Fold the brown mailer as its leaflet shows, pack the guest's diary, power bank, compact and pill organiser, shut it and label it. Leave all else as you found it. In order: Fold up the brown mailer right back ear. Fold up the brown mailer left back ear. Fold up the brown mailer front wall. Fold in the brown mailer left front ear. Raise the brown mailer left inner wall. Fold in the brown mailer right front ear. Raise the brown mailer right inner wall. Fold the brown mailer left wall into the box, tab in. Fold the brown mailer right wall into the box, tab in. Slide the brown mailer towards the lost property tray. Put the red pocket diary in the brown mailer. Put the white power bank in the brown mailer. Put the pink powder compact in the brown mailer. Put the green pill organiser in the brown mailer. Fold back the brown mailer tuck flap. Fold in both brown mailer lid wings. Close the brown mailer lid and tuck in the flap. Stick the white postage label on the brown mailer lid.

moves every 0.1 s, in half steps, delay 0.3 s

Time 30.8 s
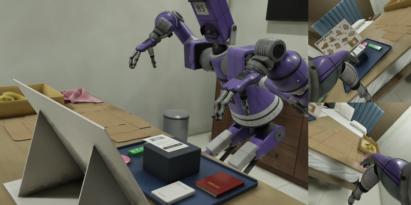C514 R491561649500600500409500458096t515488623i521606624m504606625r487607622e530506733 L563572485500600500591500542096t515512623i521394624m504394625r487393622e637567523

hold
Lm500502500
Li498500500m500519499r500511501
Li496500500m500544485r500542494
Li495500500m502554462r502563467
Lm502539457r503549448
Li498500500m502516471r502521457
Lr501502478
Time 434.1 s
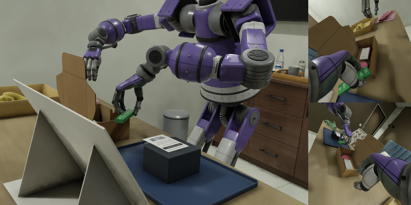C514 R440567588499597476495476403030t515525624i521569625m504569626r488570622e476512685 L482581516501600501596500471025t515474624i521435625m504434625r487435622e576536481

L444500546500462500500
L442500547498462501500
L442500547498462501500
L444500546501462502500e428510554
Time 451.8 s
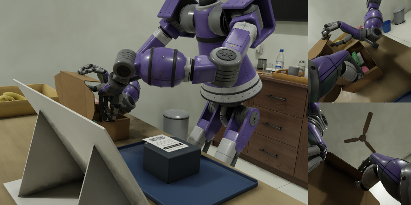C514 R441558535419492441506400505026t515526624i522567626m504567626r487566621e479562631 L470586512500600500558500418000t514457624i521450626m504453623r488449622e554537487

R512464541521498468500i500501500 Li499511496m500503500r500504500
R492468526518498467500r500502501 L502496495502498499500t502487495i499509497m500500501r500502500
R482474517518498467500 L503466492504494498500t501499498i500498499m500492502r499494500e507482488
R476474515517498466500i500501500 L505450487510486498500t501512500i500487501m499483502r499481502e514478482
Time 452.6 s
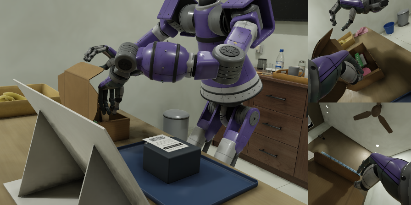C514 R445547551429544445462410478026t515526624i521567625m504568626r487568622e475550658 L471579510501600505563503423006t515463623i521443626m504441625r487439623e556534485

R476476515519498465500 L514486474522470496500
R475478516519496465500 L512486474522470496500
R474482515516496464500 L512488474523470498500
R468490513511494462500 L511488473525470497500
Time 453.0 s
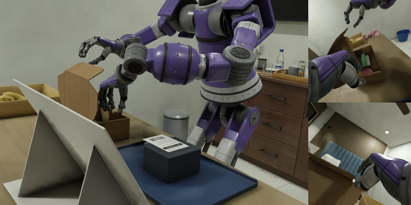C514 R440543555443567452442426466026t515526624i521567625m504568626r487568622e469539661 L473576505500598521578513439026t515474624i521433626m504433625r488433621e562535483

R466500512505494463500 L512488474525470497500
R461510511496492464500 L512486474522470496500
R460520510488490464500 L515486475521472497500
R458528509483490464500 L514486474522472496500
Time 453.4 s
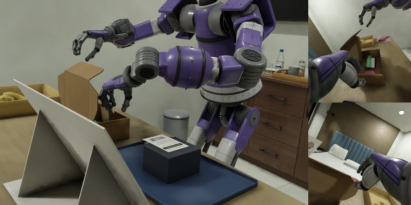C514 R435540558464583457427447457026t515526624i521567625m504568626r487568622e465529663 L475573500496593537589520460026t515474624i521433626m504432625r488433621e569536482

R458532509482492466500 L512488474523470498500
R457532507480492467500 L511490475523470498500
R459534506480490467500 L507490477523470498500e531496495
R457534507480490467500 L500490476522470496500
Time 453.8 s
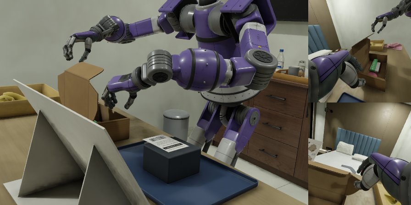C514 R428544559489585449418463455026t515526624i521567625m504568626r487568622e466524668 L478569495489586550596522483026t515474624i521433626m504432625r488433621e577536481

R457532507480492467500 L493490479522472496500
R455534508482492466500 L486490480523472498500
R457534507482492466500 L480494481523470498500
R456534505480492467500 L478494482523470498500
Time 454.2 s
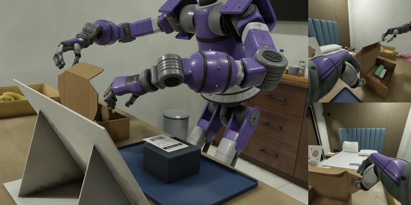C514 R420551560512577438414477454026t515526624i521567625m504568626r487568622e466523670 L478567491479577560597521507026t515474624i521433626m504432625r488433621e583536480

R458536504480492467500 L476494482522470496500
R464532504482490471500 L475494483522470496500
R470524503485492476500 L474492481523470498500
R481516502490496483500 L476492482523470498500
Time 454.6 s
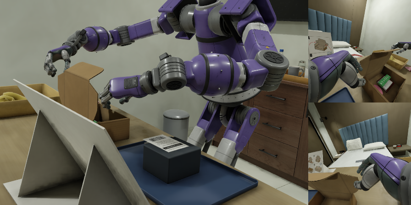C514 R411557561533563430413491451026t515526624i521567625m504568626r487568622e465526665 L474565487467567566594516531026t515474624i521433626m504432625r488433621e585537480

R492508502 L476492482522470496500
L480494485521474497500
L483496488517478499500
L488498493511484499500e497488495
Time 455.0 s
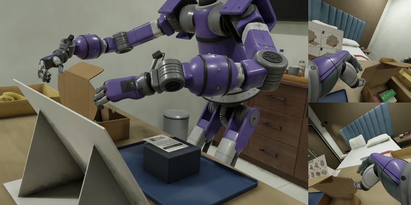C514 R406561561546550426415500447026t515526624i521567625m504568626r487568622e464534656 L468563483454556568585507552026t515474624i521433626m504432625r488433621e584537480

hold
L499500498
hold
hold
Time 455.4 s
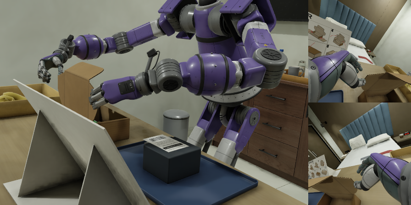C514 R406561562545550426415500448026t515526624i521567625m504568626r487568622e464535655 L464561481445550567577500564026t515474624i521433626m504432625r488433621e583535479

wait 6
R501500502
hold
hold
hold
R519500480t500501500i500499500m500499500r500497500e501494506 L488500521500498500500t500498500i500501500r500503500
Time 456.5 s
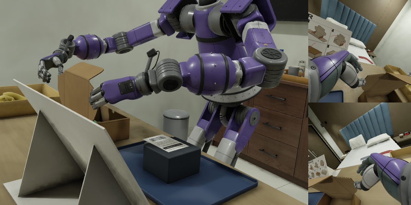C514 R406561562545550426415500448026t515526624i521567625m504568626r487568622e464534656 L465562481445550567577500564026t515474624i521433626m504432625r488433621e583534479

R537500461500502500500t500505499m500498499r500494500e500494509 L474498543500496500500t500494499i500503499m500501500r500506500
R537500456t500502500m500497500r500497500e500496504 L469498547t500497500i500503500m500502500r500501500
R530500464500502500500t500504500i500496500m500495500r500494500 L474500539t500496500i500505500m500505500r500504500
R514498478r500494500 L484500523r500504500
Rt500504500i500496500m500495500r500494500 Lt499497500i500505500m500505500
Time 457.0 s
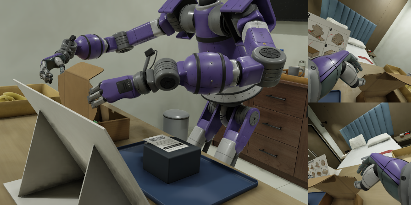C514 R410561558545550426415500448024t515528624i521567625m504567625r487565622e464534657 L462561485444550566576500565023t515472624i521434625m504433625r488435621e582534479

Rt500504500i500496500m500495500r500494499 Lt499496500i500505500m500505500r500504500
Rt500504500i500496500m500495500r500494500 Li500505500m500505500r500504500
Rt500504500i500496500m500495500r500494500 Lt500496500i500505500m500505500r500504500
Rt500504500i500496500m500495500 Lt500496500i500505500m500505500r500504500
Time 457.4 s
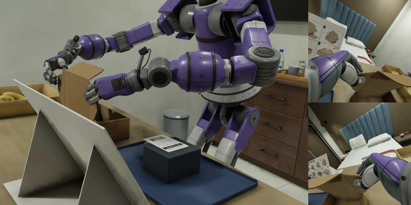C514 R414561553544550426414500449015t515532624i521563625m504561625r487558622e463533656 L458561490444550566576500565014t515468624i521440625m504438625r488440621e579534479

Rt500502500i500496500m500495500r500499499 Lt500496500i500505500m500505500r500504500
R502502499t500499500i500495500m500496500 Lm500505500r500504500
Ri500495500 Lt501495498i499503498m500501499r500501500
R502502499500502500500t500501500 L500502500501498497500t502488495i499506497m500501498r500502499
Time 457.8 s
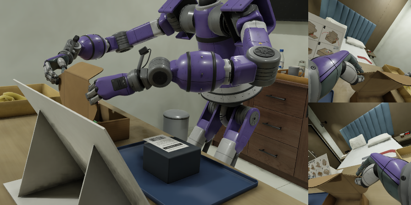C514 R414561553544550426414500449006t515536624i521558625m504555626r487552622e463533656 L458561490444550566576500565003t515463624i521446626m504444625r488445621e579534479

R504502503500512500500t500509498i500498499m500498499 L504502503501488497500t502482493i499508496m501502498r500502499
R506502504502524499500t501515495i499496497m500496497r501499500 L506502508500476500500e518522509
R509502505502530499500t501518494i499493497m500494497r501498499 L509502509500472500500m500504498e520544519
R509500505500526500500t501516494i499493497r501497499 L506500508500476500500t501485494r501503499e513548523
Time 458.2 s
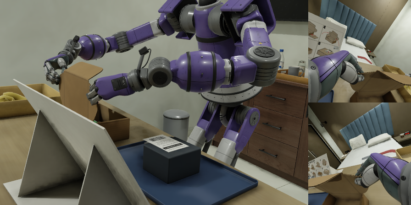C514 R414562553544550425414500449002t515535625i521552625m504552626r487552621e463533656 L458561490444550566576500565000t515462624i521448625m504447625r488446622e579533479

R511502504499520498500m501493497r500496498 L503500505500478500500e508540523
R510502502499518498500 L503500505500480500500
R515502500499518498500 L505502511500478500500
R519502498499524498500 L506502517500474500500
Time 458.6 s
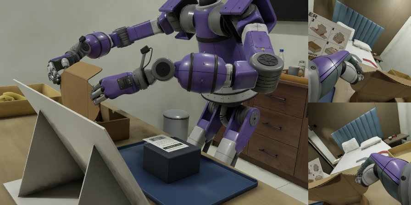C514 R415562554530551419406500465000t515538624i520551624m503552626r488553622e464527663 L460561491434551555564499577000t515461624i521448625m504447625r487446622e582540482

R522502499499532498500 L507502521500468500500
R523502498500538500500 L507502525501466502500t502486495r500505498
R528502498500540500500e536570492 L509502529501462502500
R531502496497540499500 L508502536502460499500
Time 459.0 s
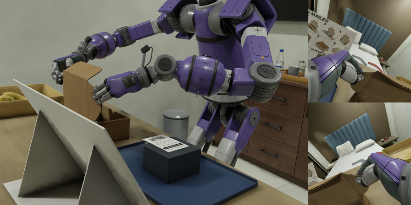C514 R417562554519550416402500478000t515539624i520551624m504552626r487552621e466529666 L460561493426551544551500586000t515461623i521448625m504447625r488445622e583548487

R535502495497540499500 L505502540500462500500e464550559
R540502490498538501500 L503504545499464503500e460546561
R545504488496536502500 L501506550500466504500
R544506486495530503500r500500501 L500508553498472505500t501486495i499511496m501502499
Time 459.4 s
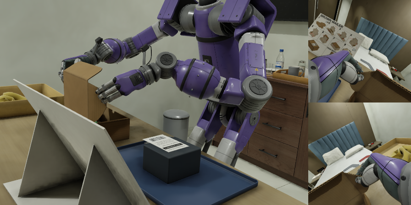C514 R422562555496550414400499505000t515539624i520552625m504551625r487551621e474543665 L463561496417551522526500597000t515461623i521448625m504447624r487447622e580560497

R543508484494524505500 L496510553496480506500
R542514487493514508500 L499516549493488510500
R544522490490506511500t499515494i500492497r500499500e540534492 L506524546491494513500
R542532500487502515500e545526512 L513532542489500514500
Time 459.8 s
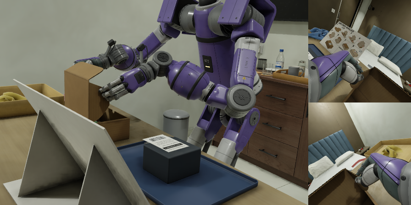C514 R429562553473548416404498529000t516538624i520553625m504551625r488550620e481556658 L464562504412548501502501600000t516461624i520446626m504448624r488450620e573568510

R540538506485498516500 L518538538488504517500t498486495i500513495
R535544508486496518500 L520546533488506517500e545510512
R529550511488494517500t497515495m501491495r500499500 L522550527486506518500e545508507
R522552514488494517500 L522554518488506517500e543504507
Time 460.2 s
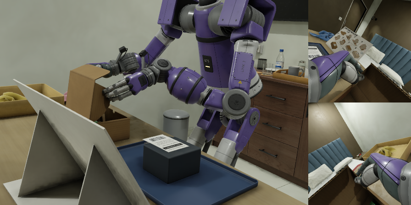C514 R436564554461539416408492539002t517538624i520556626m504553626r488549621e489563656 L466564511408539490492508599002t517461624i520443627m505446625r488450620e575573518

R517552517489496514500e554516517 L519554513489506514500
R509538509493496508500e539512508 L511538508493506508500
R503522501 L500522504
L494510505
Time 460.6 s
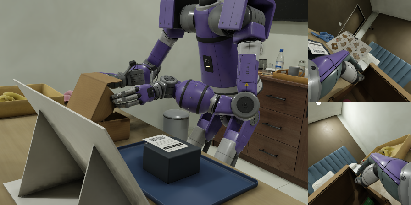C514 R442571558457524413410482540003t516537624i521556626m504554626r488549621e500567661 L472571515404524486490517598002t516461624i521443626m505446624r488450620e585575521

Lm500502500
hold
Rt501513496i500491497m500492497r500499500 Lt500489496i500511496
Rt501511497i500493498m500493497 Lt500496499i500504499m500501499
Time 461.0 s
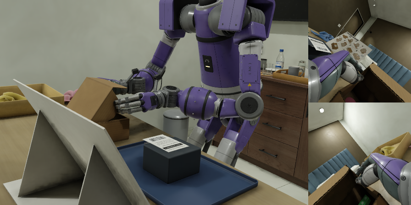C514 R443575559457518412410480540002t514538624i521555625m505553626r488548621e505569662 L474575515403519486490520598001t515461624i521444626m505446624r488450620e588575521

Rt501509497i500494498m500494497 Lt500501500i500499500m500499499r500499500
Rt501508497 Lt500501500i499499500r500498500
Rt500507497i499495498 Lt499502500i499499500m500498500r500497500
Rt500507498 Li499499499m500497500r500497500
Rt500506498i499496499m500495498 Lt499505500i500495499m500494501r500493500
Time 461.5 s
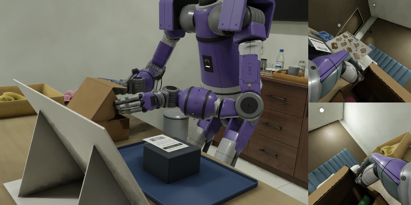C514 R443575559457519412410480539002t515537625i522556626m504553626r488547621e505569663 L474575515403519487491520598004t515463624i521441627m504446624r488450620e588575521

R499506498m500496498 Lt500504500i500496499r500491501
Li501498499
Li501501499
Li500502499m500499500r500498501
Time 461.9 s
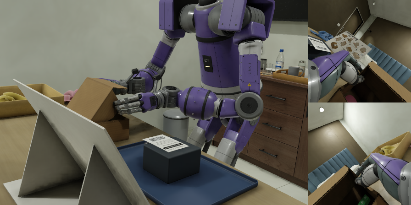C514 R443575559458519411410480539003t515536624i521555625m504552626r488547621e505569662 L473576516403520488492520598013t514466624i521436626m504441625r488444620e587575521

Rt500506499 Li500503499
L503502501i500504499
L524502513
L548500522499502498500t500504500i500501499m500496500r500497500
L560486516498510492500t500509500i500494499m500491500r500491500
L559470499495516485500t501514500i499486500m500486500r500489500
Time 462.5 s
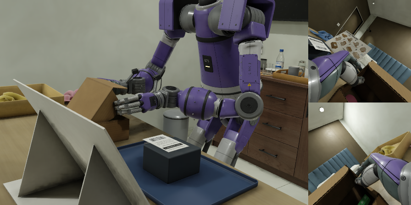C514 R443575559458519411410480539003t515536625i521555626m504552626r488547621e505569663 L474576516403520488492520598016t515468624i521436625m504438625r488438622e588575521

Ri500495498m500498499 L550458483493522479500t501517500i500483501m500484500r500488500e556452425
L535456481491524476500t500512500i500488501r500488500
L514458487487524473500
L496462497485524474500
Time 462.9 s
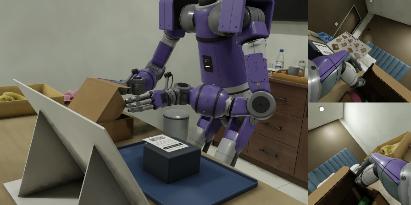C514 R443576559458519411410481539001t515537625i521555626m504551625r488547621e505569662 L485573519404526494499521598032t515476625i521430624m504429625r488430622e599572518

L484466503485524474500
L478466506485522472500
L477468507483522473500
L477468508483522473500
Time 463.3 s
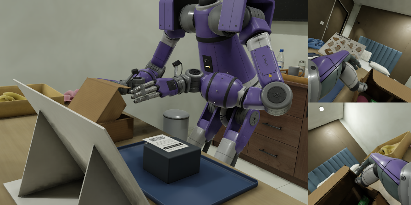C514 R443576559458519411410481539001t516537625i522555625m504551625r488547621e505569662 L489565517410543507520527594055t515488625i521418625m504418625r488418622e603562503

L477470507485522474500e449462457
L476468509485522474500e446460459
L476470509483522473500e442460465
L475470512481522474500
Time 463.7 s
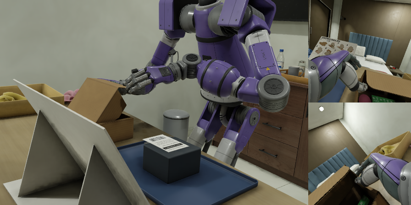C514 R443576559458519411410481539001t516537625i522555625m504551625r488547621e505569662 L485560518422561514540532586056t515488625i521418625m504418625r488418622e595556494

L467476520479520474500
Rm500499500 L461480529476518478500
L453486542472516482500
L447494551469514486500e397490521
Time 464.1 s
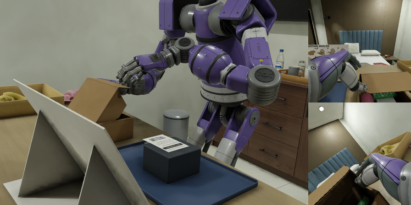C514 R443576559458520411410481539001t516537625i522555625m504551625r488547621e505569662 L480554520437576517559532574056t515488625i521418625m504418625r488418622e583548487

L445498557467512487500e396488529
L443498558465512487500e398484537
L443498558466512489500e407482541
L445500557468512488500e416478542
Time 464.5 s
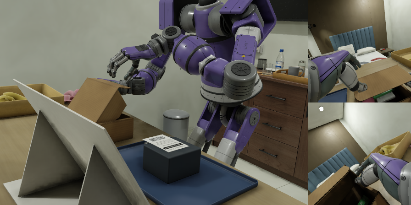C514 R443576559458520411410481539001t516537625i522555625m504551625r488547621e505569662 L472551528450586507571536560056t515488625i521418625m504418625r488418622e564546489

L452500549473510490500
L463498539479508492500
L481500520488506497500
L494500507
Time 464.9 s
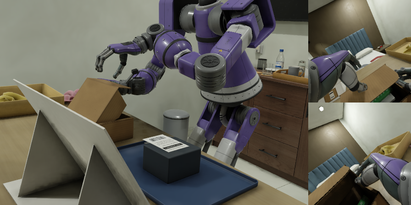C514 R443576559458520411410481539001t516537625i522555625m504551625r488547621e505569662 L460551539458590490579542544056t515488625i521418625m504418625r488418622e544542497

hold
hold
hold
hold
